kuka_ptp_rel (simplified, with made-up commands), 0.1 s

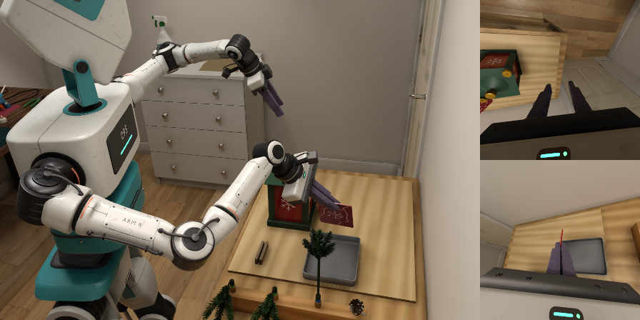R joints 65 5 -63 76 -150 74 87, 659 44 188, 64 20 -74, -28 -84 -47, 2. L joints 103 75 -88 107 -107 86 -150, 520 440 300, 46 20 -87, -2 98 21, 44. Torso joints 386. Base. Camera 524 -963 924, -9 86 -50, 100 6 -7

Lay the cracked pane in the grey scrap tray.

R: PTP_REL {A1 -0.03, A2 0.15, A3 0.05, A4 0.18, A5 0.03, A6 0.04, A7 -0.03}
R: GRIP(0.0)
